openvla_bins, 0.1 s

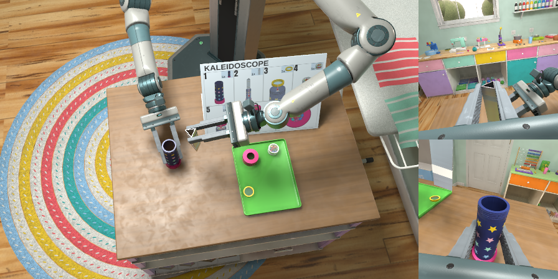R -127 63 1414, 29 96 4, -95 30 -12, 46. L -53 -15 1240, -96 21 20, -13 -92 37, 27. Base. Camera 1395, -1 -40 -92

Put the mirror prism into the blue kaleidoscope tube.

128 128 128 128 128 128 72 114 124 127 123 127 131 0 128 128 128
